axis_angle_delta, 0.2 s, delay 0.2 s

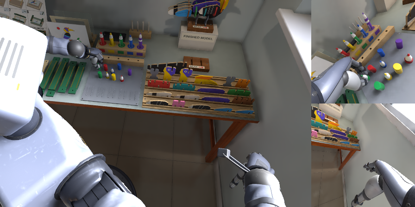R 437 -427 994, 0 0 -100, 100 0 0, 96, tips 15 -12 123, 21 106 124, 4 106 125, -13 107 122, -28 104 102. L 465 409 828, 0 0 -100, -91 -41 0, 8, tips 15 -36 125, 24 -58 126, 6 -59 126, -10 -40 65, -21 -39 59. Base. Camera 79 -320 1649, 44 34 -83, 69 -72 6

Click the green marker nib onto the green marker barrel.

right position: 0.0 0.0 0.0
left position: 7.5 1.6 5.6; rotation: 0.05 -0.04 -1.00 8.9; gripper: 0.0; thumb: 0.1 -1.0 -0.3; index: -0.1 0.4 -0.2; middle: 0.0 0.5 -0.2; ring: 0.0 0.0 -0.4; little: 0.1 0.0 -0.4
base: 0.0 0.0 0.0
